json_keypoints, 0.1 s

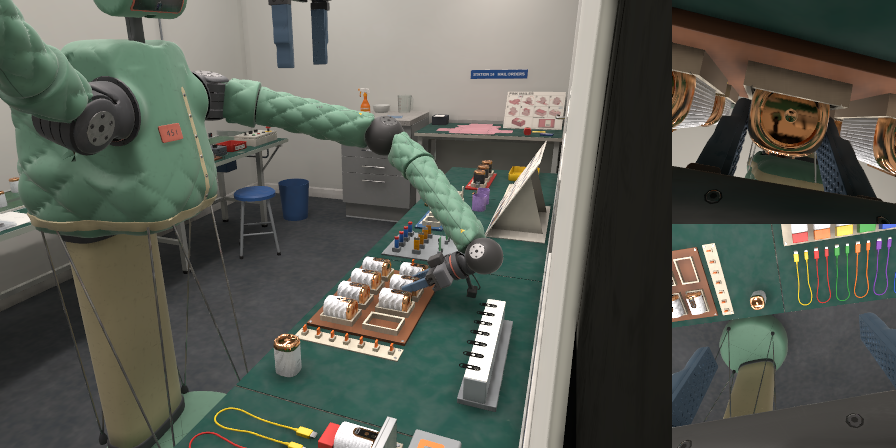R 675 -401 615, 0 0 -100, 0 -100 0, 110. L 730 102 40, -86 6 -51, -8 -100 0, 48. Camera 958 -1064 624, -33 89 -33, 94 34 -3
{"right": {"points": [675.7, -401.2, 735.3, 675.4, -335.9, 615.5, 675.5, -465.9, 615.2]}, "left": {"points": [832.8, 93.8, 101.1, 727.1, 67.5, 40.3, 732.2, 135.6, 40.3]}}

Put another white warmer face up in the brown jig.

{"right": {"points": [675.9, -401.1, 735.3, 675.5, -335.8, 615.4, 675.7, -465.8, 615.1]}, "left": {"points": [832.5, 93.7, 100.3, 726.3, 60.5, 39.3, 732.6, 142.6, 39.2]}}
